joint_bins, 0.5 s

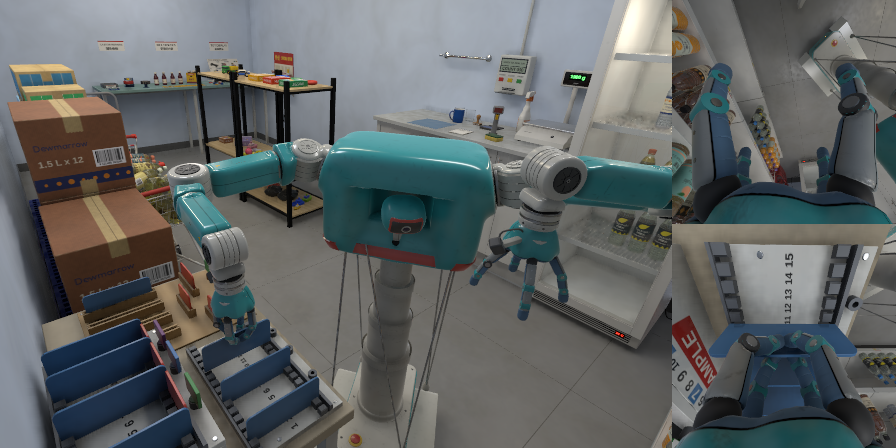R joints 70 59 -67 98 87 -85 -49, 480 -267 905, -1 2 -100, -20 98 2, 2, tips 0 -8 121, 8 0 123, 0 8 122, -8 0 122. L joints 92 72 -64 116 -70 98 -24, 389 251 1091, 0 0 -100, 0 -100 0, 126, tips 0 73 123, 73 0 123, 0 -73 123, -73 0 123. Torso joints 432. Base. Camera 1020 93 1485, -86 -24 -45, -29 96 3

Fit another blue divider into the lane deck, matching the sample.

123 126 126 127 123 133 128 0 128 128 128 128 129 127 128 128 128 128 129 127 128 128 128 128 128 128 128 255 128 128 128 128 128 128 128 128 128 128 128 128 128 128 128 128
